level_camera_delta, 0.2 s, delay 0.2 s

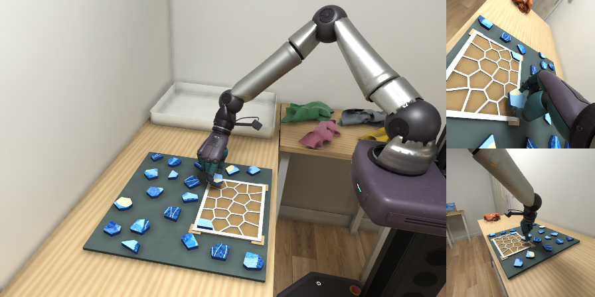R 8 596 788, 0 100 1, -45 1 -89, 22, tips 15 20 124, 15 71 126, 7 43 67, -10 41 60, -21 40 55. Base. Camera 659, 3 53 85, 100 -5 0

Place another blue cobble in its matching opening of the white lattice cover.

R511519517499483499485t500506499i500493499m500500500r500500500l500500500 B500500500
